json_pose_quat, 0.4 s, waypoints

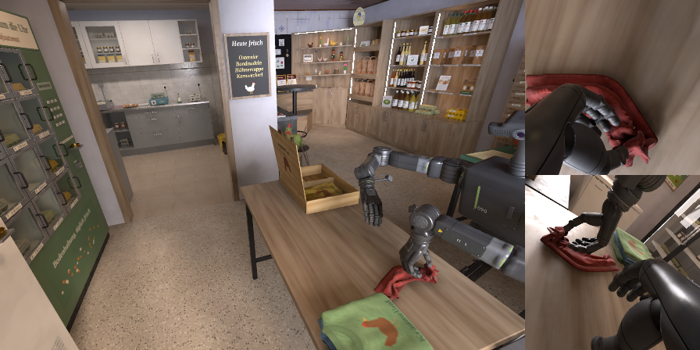R 500 -185 903, 12 29 -95, 35 88 31, 62, tips 15 8 124, 21 85 125, 4 85 125, -12 86 121, -28 88 109. L 470 41 846, -55 30 -78, -69 37 62, 29, tips 15 -26 124, 21 -69 125, 4 -69 126, -13 -66 122, -28 -68 110. Base. Camera 1169 528 1543, -23 -88 -42, -96 28 -6
{"right": {"position": [0.500, -0.185, 0.903], "rotation": [0.031, 0.186, 0.970, 0.154], "gripper": 0.062, "thumb": [0.015, 0.008, 0.124], "index": [0.021, 0.085, 0.125], "middle": [0.004, 0.085, 0.125], "ring": [-0.012, 0.086, 0.121], "little": [-0.028, 0.088, 0.109]}, "left": {"position": [0.470, 0.041, 0.846], "rotation": [0.168, 0.484, -0.811, -0.282], "gripper": 0.029, "thumb": [0.015, -0.026, 0.124], "index": [0.021, -0.069, 0.125], "middle": [0.004, -0.069, 0.126], "ring": [-0.013, -0.066, 0.122], "little": [-0.028, -0.068, 0.110]}, "base": [0.000, 0.000, 0.000]}

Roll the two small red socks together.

{"right": {"position": [0.500, -0.185, 0.902], "thumb": [0.015, 0.007, 0.124], "index": [0.021, 0.084, 0.126], "ring": [-0.012, 0.086, 0.122]}, "left": {"position": [0.478, 0.037, 0.862], "rotation": [0.159, 0.487, -0.817, -0.265], "gripper": 0.044, "thumb": [0.015, -0.017, 0.125], "index": [0.021, -0.076, 0.126], "middle": [0.004, -0.076, 0.126], "ring": [-0.013, -0.076, 0.122], "little": [-0.027, -0.078, 0.110]}}
